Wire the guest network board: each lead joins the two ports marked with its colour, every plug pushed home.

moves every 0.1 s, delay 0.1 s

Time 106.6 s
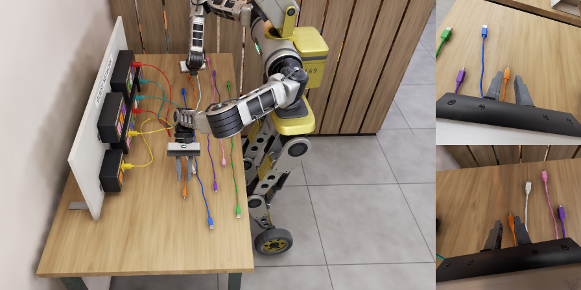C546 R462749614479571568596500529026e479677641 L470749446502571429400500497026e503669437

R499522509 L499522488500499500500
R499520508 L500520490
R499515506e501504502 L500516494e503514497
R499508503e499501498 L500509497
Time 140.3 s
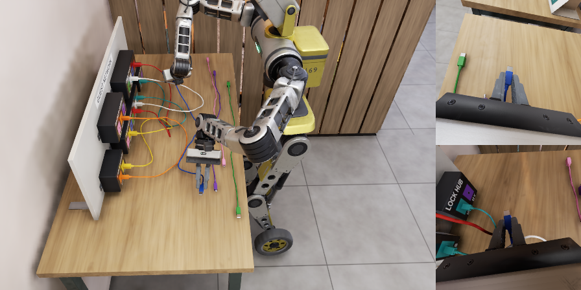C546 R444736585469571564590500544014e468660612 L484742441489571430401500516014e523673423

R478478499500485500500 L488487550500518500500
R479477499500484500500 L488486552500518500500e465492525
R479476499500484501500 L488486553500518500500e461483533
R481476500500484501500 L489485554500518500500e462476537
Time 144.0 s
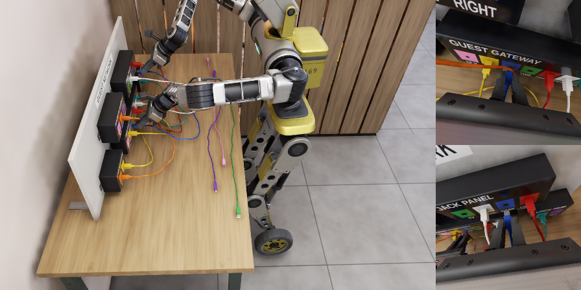C546 R419715566429571497495500600014e478649631 L417747518429571497495500600014e485669467

R493500501e500498498 L490500499500500501500
R492500500e499498497 L488500498500500502500
R492500500e499499498 L486499497
R492501500 L484499497500500502500
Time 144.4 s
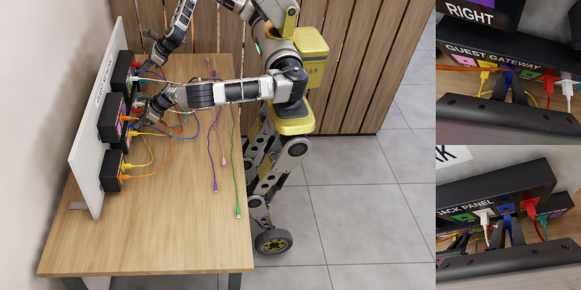C546 R416715566429571497495500600014e478648630 L414747518429571497496500600014e485670468

R491501500 L485499497
R490501500499500500500 L484499497
R487501500499500501500 L485499497
R485501501500500502500 L490500498
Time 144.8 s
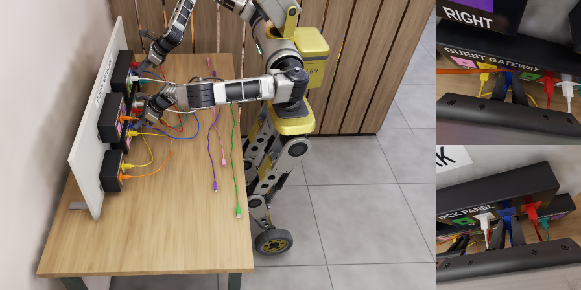C546 R414715565429571496495500600014e477649629 L414747518429571497496500600014e485670468

R483501501 L495500499500500501500
R482501501500501503500 L498500500
R483500502 L499500500
R482500502
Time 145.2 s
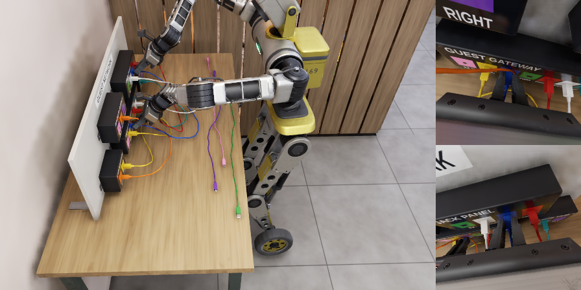C546 R413715565430571497495500600014e477649629 L414747518429570497496500600014e485670468

hold
R487500502500500503500
R492500501500500502500
R495501501500500501500
R496501501 L499500500
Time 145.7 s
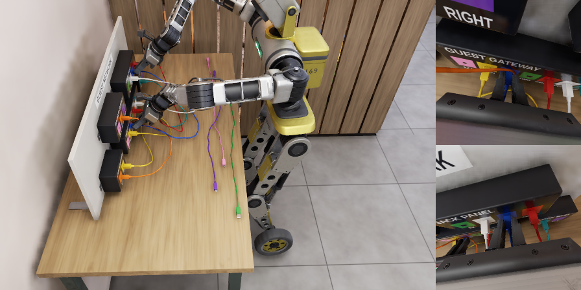C546 R413715565430571497495500600014e477649629 L414747518429570497496500600014e485670468

R497501500
hold
hold
R499501500500500500500
hold
hold
hold
R500500500
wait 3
R500500500500500500512 L499500500500500500512
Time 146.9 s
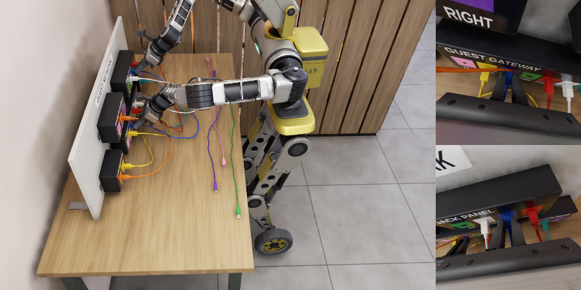C546 R413715565430571497495500600014e477649629 L414747518429570497496500600014e485670468

hold
hold
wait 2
R499500500 L501501500
L502500500
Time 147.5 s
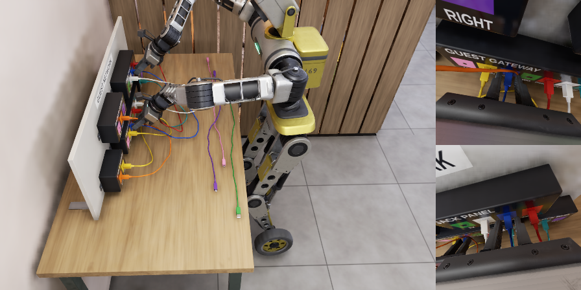C546 R413715565430571497495500600026e477649629 L414747518429570497496500600026e485670468

R502498501 L504497500
R507494501 L508493500
R515487501 L515488501
R521484501500501500500 L521484501500499500500
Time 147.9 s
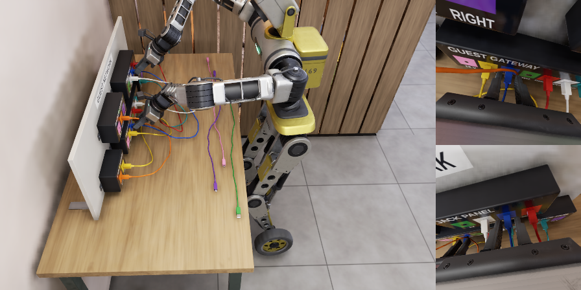C546 R415713566430571497495500600026e479647631 L417745518429571497496500600026e486667466

R523486504500503500500 L526482500500497500500
R523491508500505500500 L530482499500495500500
R523495513500508500500 L533483500500492500500
R523499515500511500500 L534484500500489500497
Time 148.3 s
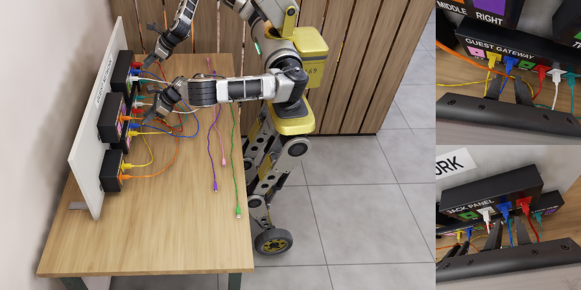C546 R426708569429571502503500600026e482644634 L431736518429570492489499599026e488662463

R523502518500513500500 L536487500500488499500
R524505520500514500500 L537489500499486499500
R524509521500515500500e501497500 L537491500499484500500
R524511522500516500500 L537492499500484500500
